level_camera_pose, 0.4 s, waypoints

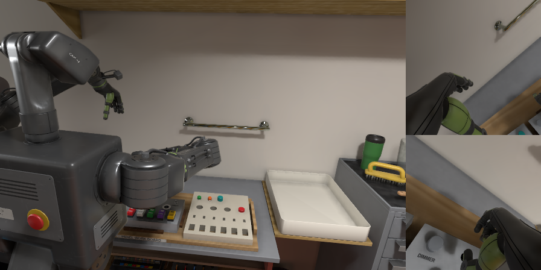R -225 596 982, 0 100 1, 23 -1 97, 22, tips 19 20 110, 17 70 108, 7 44 74, -10 40 66, -21 39 60. L -367 254 1027, 0 100 0, -22 0 -98, 96, tips 15 12 123, 21 -106 124, 4 -106 125, -13 -107 122, -28 -104 102. Base. Camera 681, 1 31 95, 100 -3 0
R444649495500600501523499597022t500500500i500500500m500500500r500500500l500500500 L408563507500600500478500402096t500500500i500500500m500500500r500500500l500500500 B500500500

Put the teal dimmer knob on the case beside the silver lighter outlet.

R484649497500600501508499600018t498504496m500500499 L409564507500600500478500402096
